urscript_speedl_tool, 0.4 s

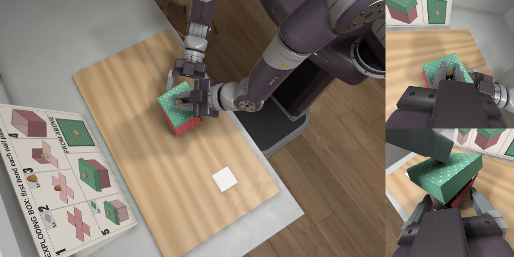R -26 760 372, -20 50 -84, -97 0 23, 94. L -40 677 325, -79 59 19, 3 -27 96, 20. Base. Camera 1622, 0 94 34, 100 0 0

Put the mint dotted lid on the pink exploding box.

speedl(in_tool([0.002, -0.001, 0.003, 0.00, 0.00, 0.00]), a=5) # right
rq_move(0) # right
speedl(in_tool([0.000, 0.002, 0.001, 0.00, 0.00, 0.00]), a=5) # left
rq_move(255) # left
set_base([0.000, 0.000, 0.000])
